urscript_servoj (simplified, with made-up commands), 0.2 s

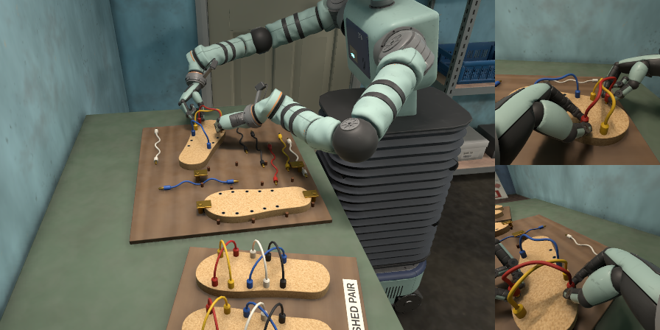R joints 73 31 -50 70 104 -57 42, 607 39 50, -36 58 -73, 89 45 -9, 1, tips 13 29 104, 13 48 105, 6 38 53. L joints 59 63 -63 122 29 -59 146, 541 98 50, 26 -70 -67, -94 -33 -3, 1, tips 14 -30 104, 13 -48 106, 5 -38 53. Torso joints 173. Base. Camera 593 1162 632, -10 -82 -56, -99 12 0
right: servoj([1.2693, 0.5362, -0.8798, 1.2143, 1.8221, -1.0029, 0.7360])
right: rq_move(252)
right: set_thumb([0.013, 0.029, 0.104])
right: set_index([0.013, 0.048, 0.105])
right: set_middle([0.006, 0.038, 0.053])
left: servoj([1.0356, 1.0918, -1.1051, 2.1374, 0.5131, -1.0286, 2.5547])
left: rq_move(253)
left: set_thumb([0.014, -0.030, 0.104])
left: set_index([0.013, -0.048, 0.106])
left: set_middle([0.005, -0.038, 0.053])
set_torso([0.173])
set_base([0.000, 0.000, 0.0000])

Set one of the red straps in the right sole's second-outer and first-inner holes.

right: servoj([1.2646, 0.5290, -0.8801, 1.2047, 1.8192, -0.9983, 0.7260])
right: rq_move(255)
right: set_thumb([0.014, 0.042, 0.100])
right: set_index([0.015, 0.036, 0.100])
left: servoj([1.0278, 1.0883, -1.1071, 2.1306, 0.5030, -1.0218, 2.5521])
left: rq_move(255)
left: set_thumb([0.013, -0.041, 0.100])
left: set_index([0.015, -0.036, 0.101])
left: set_middle([0.005, -0.037, 0.054])
set_base([0.000, 0.000, -0.0002])
